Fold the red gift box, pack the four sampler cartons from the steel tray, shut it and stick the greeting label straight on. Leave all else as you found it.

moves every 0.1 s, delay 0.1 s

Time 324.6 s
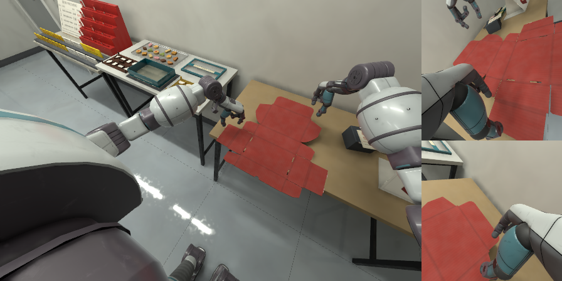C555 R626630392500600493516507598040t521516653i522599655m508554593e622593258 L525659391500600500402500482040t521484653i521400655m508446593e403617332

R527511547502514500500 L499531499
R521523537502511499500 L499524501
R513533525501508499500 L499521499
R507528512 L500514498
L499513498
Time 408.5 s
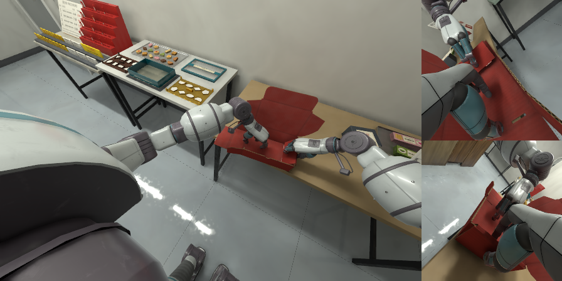C555 R598666346502597526409491540014t523538652i522590655m509554588e637598216 L556673367507599513409501541039t522483653i522401654m509446593e428627332

R500503503498501496500t500501500i500498500 Lt501499501
R495504506497500492500t500499500i500501500
R492505508497500490500e501491516
R491506508497500490500t498501500i500497500m500500504 Li500496501
R494505506497500491500t500516496i502484497m500500502
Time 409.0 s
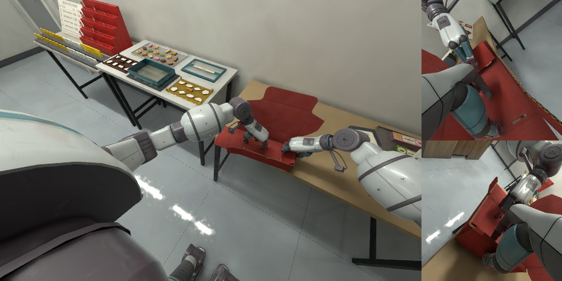C555 R596666348514596522409504541019t523533653i522590655m509554589e638595222 L556673367506599513409500541039t522483654i522401654m509446593e428627332

R497505504498499493500t501529491i504473493m500500497
R500505502498499494500t502536487i504472492
R501504502498500494500t502536487i504477493m500500496 Lt501498499i500495500
R501504502499500497500m500500496
R503505501500500500500m500500496
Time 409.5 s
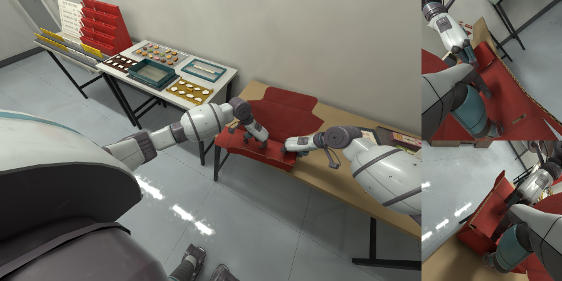C555 R596667348524595519410515540011t523536653i523582653m509554586e638593225 L556673367507599513409501541040t521484653i521402655m509446593e428627332

R504506500501500502500m500500496
R505507500500500502500t502532488m500500496
R504507500 Lt502499501
Rt502529489i504475492m500501498
Lt503499501i501496501
